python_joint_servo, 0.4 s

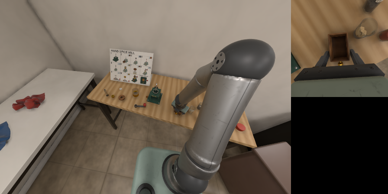R joints 7 25 8 137 -85 14 -63, 443 -40 29, 28 -19 -94, -57 -82 0, 69. Torso joints 550. Base. Head 9 51. Camera 7 162 695, 62 9 -78, 15 -99 0
arm.servo_j([0.121, 0.434, 0.141, 2.396, -1.476, 0.250, -1.105])
arm.gripper.move(0.069)
torso.move(0.550)
base.move(0.000, 0.000, 0.000)
head.move(0.152, 0.896)

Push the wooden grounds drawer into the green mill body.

arm.servo_j([0.109, 0.443, 0.132, 2.397, -1.520, 0.252, -1.056])
